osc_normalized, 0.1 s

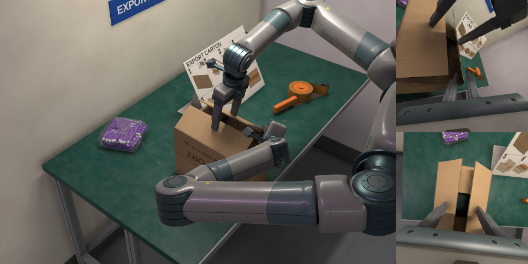R 591 -120 269, 15 -6 -99, -22 -97 3, 91. L 457 -140 250, 42 -78 -46, -14 -56 82, 22. Base. Camera 99 956 1204, 37 -67 -64, -88 -48 0

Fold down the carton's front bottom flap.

[0.000, 0.000, 0.000, 0.000, 0.000, 0.000, -0.42, -0.022, 0.036, 0.021, 0.001, 0.001, -0.011, 0.66, 0.000, 0.000, 0.000]
